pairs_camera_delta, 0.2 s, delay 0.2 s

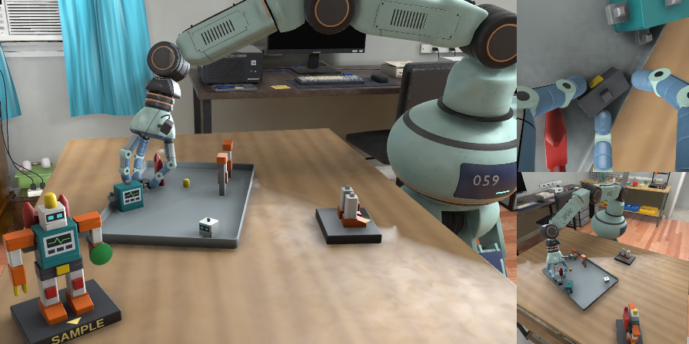R -246 14 1091, -23 97 0, -97 -23 2, 45, tips 0 -26 146, 34 20 147, -23 13 146. Base. Camera 423, 1 -94 -35

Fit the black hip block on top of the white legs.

position x=+0 y=+0 z=+0 grip=-9 thumb thumb_x=+0 thumb_y=+7 thumb_z=+0 index index_x=+0 index_y=+0 index_z=+0 middle middle_x=+6 middle_y=-4 middle_z=+0 | base forward=+0 left=+0 turn_left=+0.0
